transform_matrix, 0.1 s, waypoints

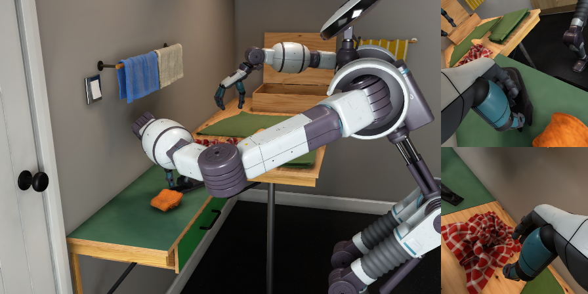R 675 -465 981, -1 0 -100, 91 42 -1, 60, tips 21 17 153, 30 98 154, 6 98 154. L 722 118 832, 0 0 -100, 42 91 0, 44, tips 21 -25 153, 30 -90 155, 6 -91 154. Base. Camera 105 1658 1491, 27 -91 -31, -96 -28 -2
right matrix: -0.424 0.906 -0.008 0.675 0.906 0.424 -0.003 -0.465 0.000 -0.009 -1.000 0.981; gripper: 0.060; thumb: 0.021 0.017 0.153; index: 0.030 0.098 0.154; middle: 0.006 0.098 0.154
left matrix: -0.908 0.420 0.000 0.722 0.420 0.908 -0.003 0.118 -0.001 -0.003 -1.000 0.832; gripper: 0.044; thumb: 0.021 -0.025 0.153; index: 0.030 -0.090 0.155; middle: 0.006 -0.091 0.154
base: 0.000 0.000 0.000

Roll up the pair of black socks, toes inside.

right matrix: -0.424 0.906 -0.008 0.675 0.906 0.424 -0.004 -0.464 0.000 -0.009 -1.000 0.981; index: 0.029 0.098 0.154; middle: 0.006 0.099 0.154
left matrix: -0.908 0.420 -0.001 0.731 0.420 0.908 -0.003 0.138 -0.001 -0.003 -1.000 0.833; thumb: 0.021 -0.025 0.154
